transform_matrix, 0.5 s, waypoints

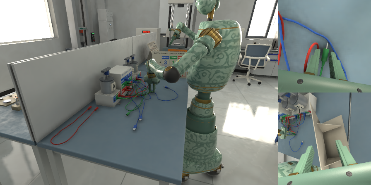R 353 -458 314, 35 55 -75, 26 -83 -49, 50. L 394 171 20, -2 -12 -99, -97 24 -1, 22. Base. Camera 148 1287 499, 27 -87 -40, -95 -30 1
right matrix: 0.900 0.256 0.352 0.353 0.020 -0.832 0.554 -0.458 0.435 -0.492 -0.754 0.314; gripper: 0.050
left matrix: -0.237 -0.971 -0.024 0.394 -0.964 0.239 -0.119 0.171 0.122 -0.005 -0.993 0.020; gripper: 0.022
base: 0.000 0.000 0.000

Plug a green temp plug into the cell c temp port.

left matrix: -0.237 -0.971 -0.023 0.394 -0.964 0.238 -0.120 0.170 0.122 -0.006 -0.993 0.016
